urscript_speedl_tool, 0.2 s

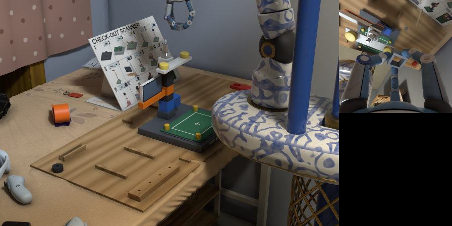R 23 474 1756, 3 100 9, 60 -9 79, 32, tips 0 -19 144, 23 10 146, -25 12 146. Base. Camera 829, 0 42 91, 100 1 0

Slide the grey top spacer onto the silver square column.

speedl(in_tool([-0.010, -0.218, -0.051, -0.02, 0.00, -0.02]), a=5)
rq_move(224)
set_thumb([0.000, 0.000, 0.000])
set_index([0.000, 0.000, 0.000])
set_middle([0.000, 0.000, 0.000])
set_base([0.000, 0.000, 0.00])
